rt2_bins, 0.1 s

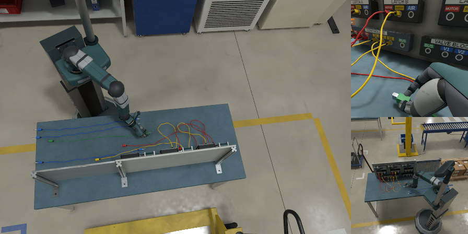R 585 176 910, 27 54 -80, 93 -37 7, 1, tips 15 35 123, 16 59 125, 7 44 65. Base. Camera 1080 -193 2802, -23 31 -92, 60 79 11

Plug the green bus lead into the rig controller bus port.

0 128 128 136 128 128 128 255 128 130 127 129 126 127 128 129 128 128 128 128
